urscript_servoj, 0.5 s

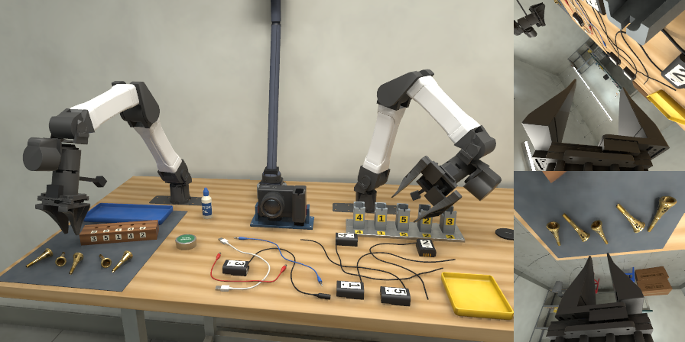R joints -13 31 70 61 90 -15, 490 -409 94, 30 -7 -95, -3 100 -8, 26. L joints -53 12 117 83 19 -83, 304 381 112, 66 -70 -27, 44 65 -62, 75. Camera 1336 210 541, -93 -18 -31, -18 98 -3
servoj([-0.2232, 0.5441, 1.2262, 1.0591, 1.5683, -0.2661]) # right
rq_move(167) # right
servoj([-0.9296, 0.2165, 2.0368, 1.4449, 0.3238, -1.4521]) # left
rq_move(0) # left

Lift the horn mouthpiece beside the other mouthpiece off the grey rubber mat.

servoj([-0.0463, 0.4374, 1.4785, 0.8572, 1.6041, 0.0404]) # right
rq_move(166) # right
